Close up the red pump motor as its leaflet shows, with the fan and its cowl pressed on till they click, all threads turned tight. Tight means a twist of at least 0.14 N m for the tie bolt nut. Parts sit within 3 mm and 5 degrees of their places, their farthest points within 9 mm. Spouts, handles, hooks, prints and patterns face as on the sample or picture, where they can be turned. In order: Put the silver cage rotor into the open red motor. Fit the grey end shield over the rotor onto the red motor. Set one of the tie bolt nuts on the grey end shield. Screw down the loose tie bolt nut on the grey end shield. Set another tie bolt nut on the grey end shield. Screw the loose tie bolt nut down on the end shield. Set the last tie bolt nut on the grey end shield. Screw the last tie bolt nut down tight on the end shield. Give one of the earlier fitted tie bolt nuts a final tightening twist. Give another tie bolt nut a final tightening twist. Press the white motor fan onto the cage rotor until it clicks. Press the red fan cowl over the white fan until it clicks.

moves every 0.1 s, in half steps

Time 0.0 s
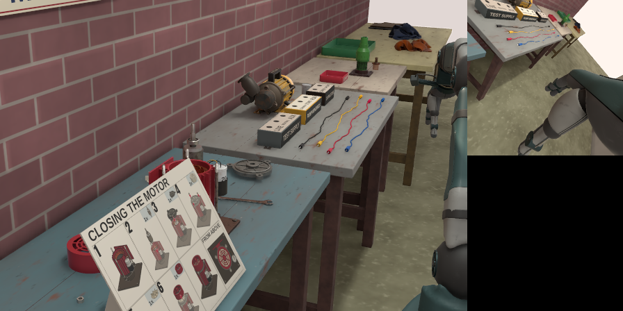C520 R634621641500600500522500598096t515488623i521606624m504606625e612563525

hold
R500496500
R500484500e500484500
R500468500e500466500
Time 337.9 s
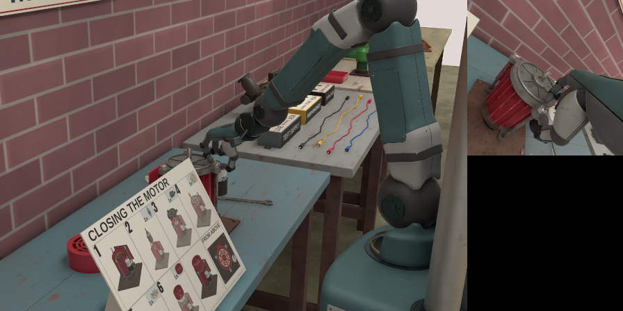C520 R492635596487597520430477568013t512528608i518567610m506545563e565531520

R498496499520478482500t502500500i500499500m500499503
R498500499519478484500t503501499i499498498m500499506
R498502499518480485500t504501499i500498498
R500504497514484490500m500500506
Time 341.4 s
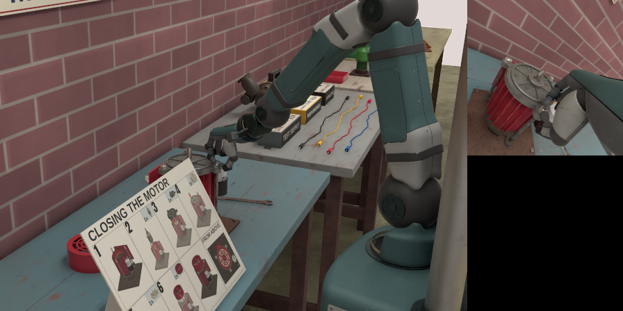C520 R491635595478597512444477580002t513533607i518558609m506544563e565531520

Rt508521486m500501499
hold
hold
R498500499500500500500
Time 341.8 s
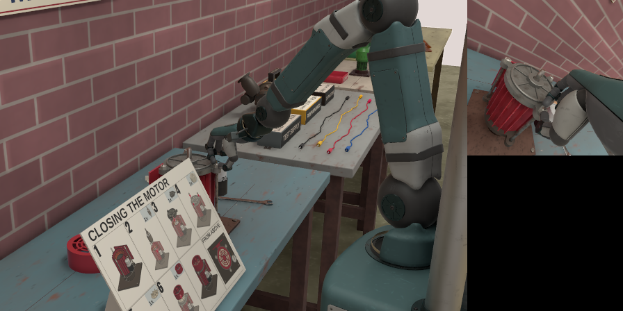C520 R491635595477597512444477580003t514533607i518558609m506545562e565531520

hold
hold
hold
Rt505514492i503486492
Rt501502499i501497499
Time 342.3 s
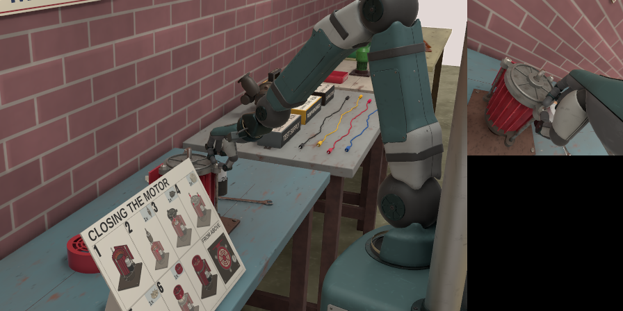C520 R491635595478597512444477580003t514533607i518558609m506545562e565531520

Rt500498500i500502500
Rt500496500i500504499
Rt500493501i499509499m500499502
Rt502495500i499507499m500499506
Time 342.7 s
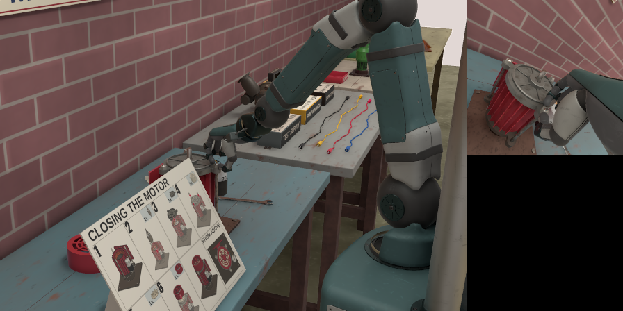C520 R491635595477597512444477580009t514529607i518562609m506545563e565531520

Rt503499499i499503499
R500500503t503501499m500500506
Rt502502499i500499500m500500506
Rm500500505
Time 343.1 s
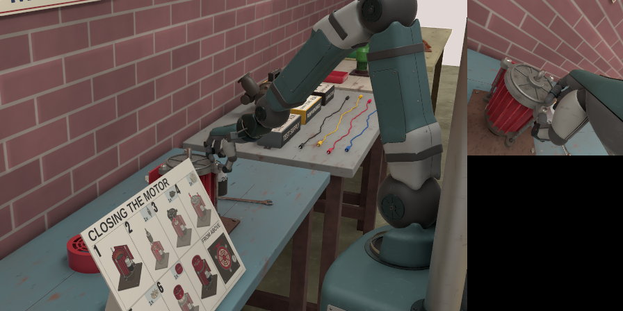C520 R491635595478597512444477580011t517528607i517565608m506544570e565531520

R500500497
Rm500500502
R500500500
R500492503
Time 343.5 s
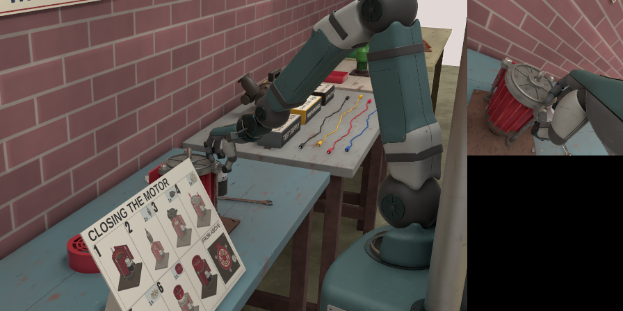C520 R491635595477597512444477580010t517529606i517565608m506544574e565531520

R499468502498500499500
R490446500498498496500
R469430495497490493500
R443434494496484488500
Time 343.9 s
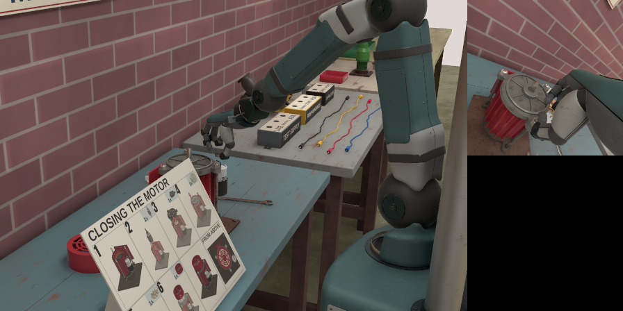C520 R490627595479597510443479579010t517529606i517565608m507544574e568530516

R416454490494478484500
R402482487494476484500
R398512485496476485500
R410538486496478485500
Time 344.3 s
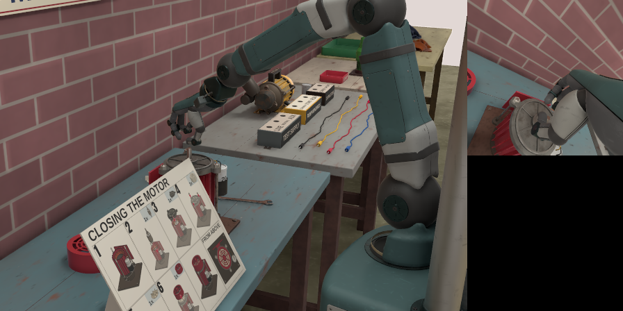C520 R470620593491600504427491568010t517529606i517565608m507544574e559533522

R434562490496484488500
R459570493499490492500
R482558495500494497500
R495540497
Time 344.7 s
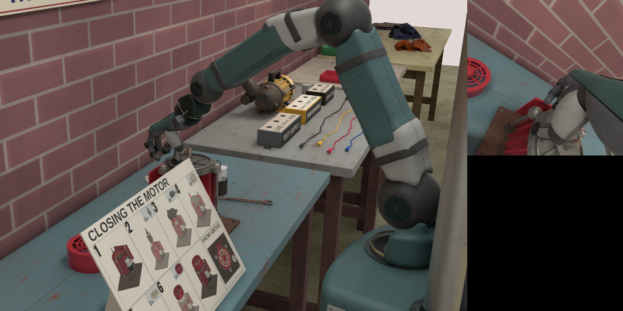C520 R460632591498600501421497561010t517529606i517565608m507544574e548539529

R500520497500500500500
R500506500
hold
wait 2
Rt500503500i500496500
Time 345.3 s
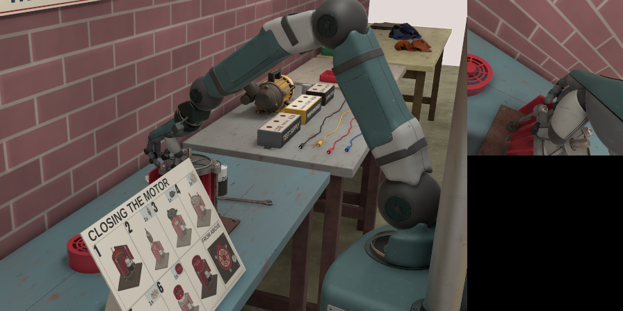C520 R460636591498600501421498561010t517529606i517565608m507544574e547539529

Rt501505500i501495500
Ri501495500
Rt500498500i501495500
Ri500495500
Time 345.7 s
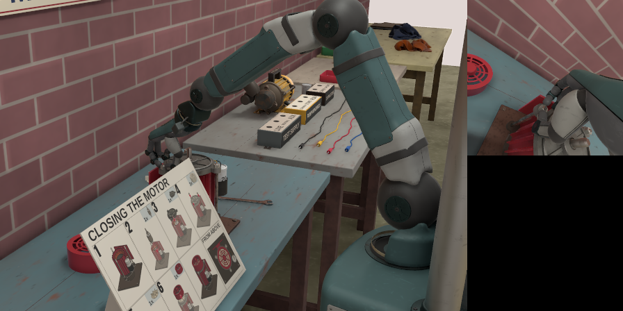C520 R460636591498600501421498561005t518532607i518559608m507544574e547539529

Rt500499499i500499499
Rt500504499i500497498m500500499
Rt501505498i501497497m500500497
Rt501503499i501497498
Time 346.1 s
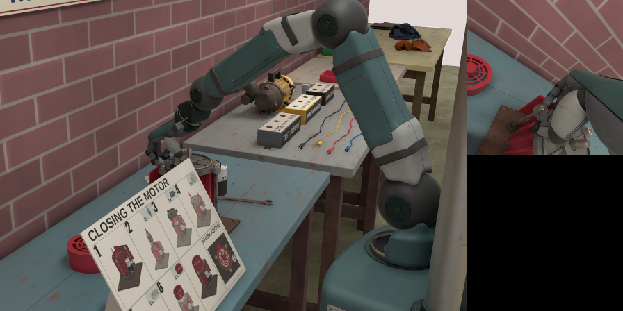C520 R460636591498600501421498561003t518532606i518558607m507544573e547539529

Rt501503499i501496499m500500497
Rt500503499i501495498m500500497
Rm500500497
Rt500504498i501494497m500500497
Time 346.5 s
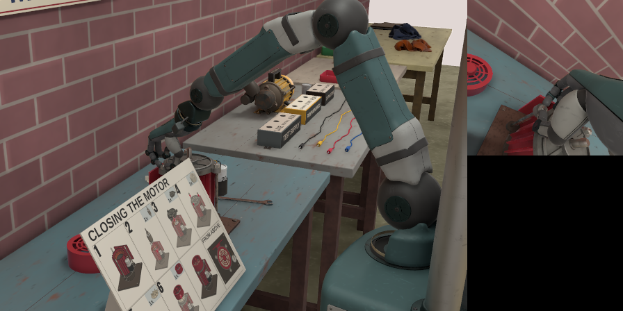C520 R460636591498600501421498561003t518533606i519558608m507544569e547539529

Rt500505497i501493496m500500497
Rt500506497i501492496m500500497
Rt500507496m500500497
Rt501507496i502491495m500500497
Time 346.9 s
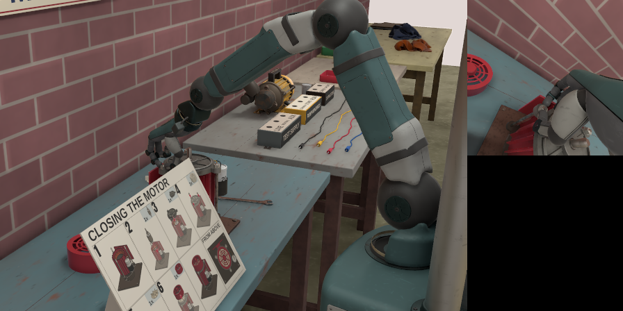C520 R460636591498600501421498561003t518533606i518558608m507544565e547539529

Rm500501498
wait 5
Rt501507497i501494497m500500501
Rt500499500i500503500m500500502
Rt500498500i501505500m500500503
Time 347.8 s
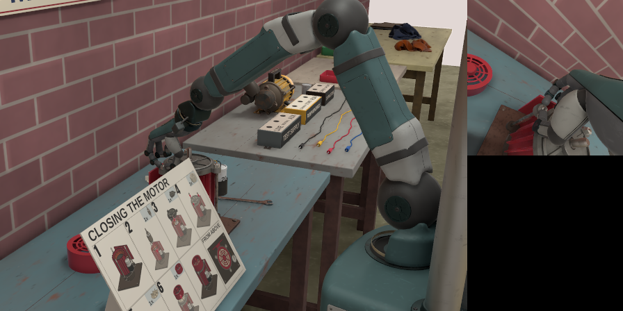C520 R460636591498600501421497561004t518533606i520559608m507545565e547539529

Rt497498500i503504500
Rt493500500i506501500m500500502
Rt491501500i508498500m500500502
Rt493502500i505497500
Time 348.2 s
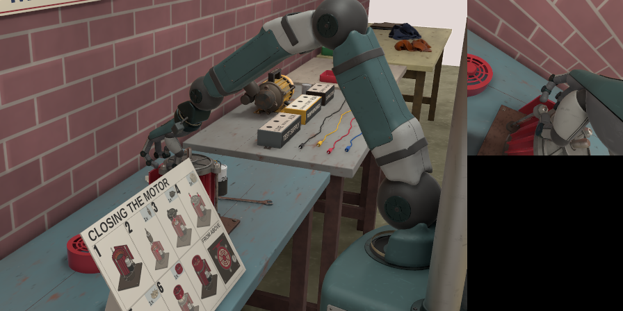C520 R460636591498600501421498561006t510532606i528561608m507545567e547539529

Rt498504499i501495499m500500502
Rt504508498i496491497
Rt507511497i494489496
Rt508508497
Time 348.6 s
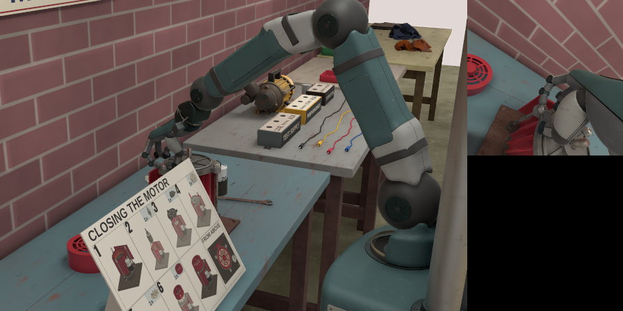C520 R460636591498600501421497561000t510535607i526554608m507545569e547539529

Rm500500501
Rt508508496i496493496
Ri496493495
Rt508509495i496493495
